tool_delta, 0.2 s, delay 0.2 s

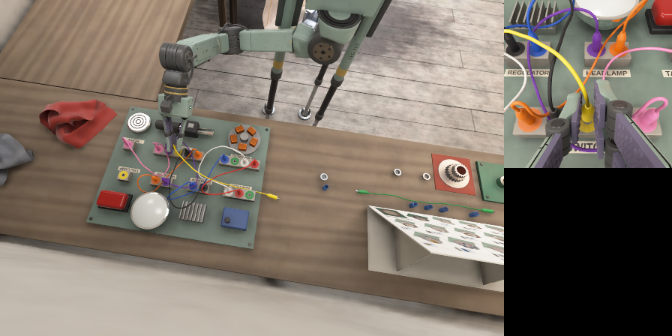R -208 693 331, -11 68 -73, -99 0 15, 11. Base. Camera 772, 4 94 35, 100 -4 0

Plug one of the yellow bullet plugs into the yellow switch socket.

R491500510500500500495 B500500500
